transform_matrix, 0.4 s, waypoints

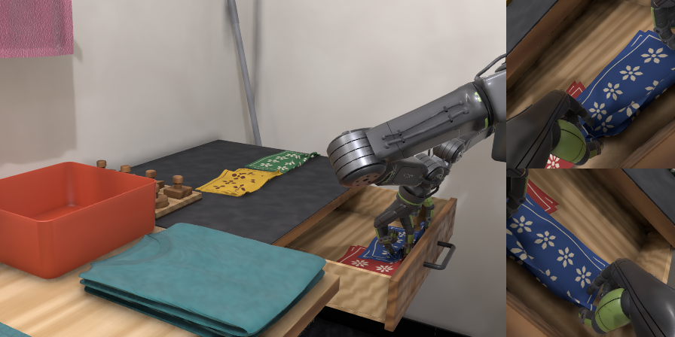R 301 -156 661, -26 -1 -97, 94 21 -26, 12, tips 15 27 124, 15 66 125, 7 43 74, -10 41 66, -22 39 59. L 289 44 661, -26 -2 -96, -96 10 26, 13, tips 15 -28 124, 15 -66 125, 6 -44 74, -10 -41 65, -21 -40 59. Base. Camera -82 1258 1201, 53 -80 -27, -83 -56 2
right matrix: -0.201 0.944 -0.261 0.301 0.978 0.207 -0.006 -0.156 0.048 -0.256 -0.965 0.661; gripper: 0.012; thumb: 0.015 0.027 0.124; index: 0.015 0.066 0.125; middle: 0.007 0.043 0.074; ring: -0.010 0.041 0.066; little: -0.022 0.039 0.059
left matrix: -0.096 -0.960 -0.264 0.289 -0.994 0.104 -0.018 0.044 0.044 0.261 -0.964 0.661; gripper: 0.013; thumb: 0.015 -0.028 0.124; index: 0.015 -0.066 0.125; middle: 0.006 -0.044 0.074; ring: -0.010 -0.041 0.065; little: -0.021 -0.040 0.059
base: 0.000 0.000 0.000

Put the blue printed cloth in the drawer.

right matrix: -0.201 0.944 -0.261 0.306 0.978 0.207 -0.006 -0.155 0.048 -0.256 -0.965 0.692; thumb: 0.015 0.028 0.124; index: 0.015 0.067 0.125; middle: 0.007 0.044 0.074; ring: -0.010 0.040 0.066; little: -0.021 0.040 0.059
left matrix: -0.095 -0.960 -0.263 0.294 -0.994 0.104 -0.018 0.045 0.044 0.260 -0.965 0.693; gripper: 0.012; thumb: 0.015 -0.028 0.125; index: 0.014 -0.067 0.125; ring: -0.010 -0.040 0.066; little: -0.022 -0.039 0.060
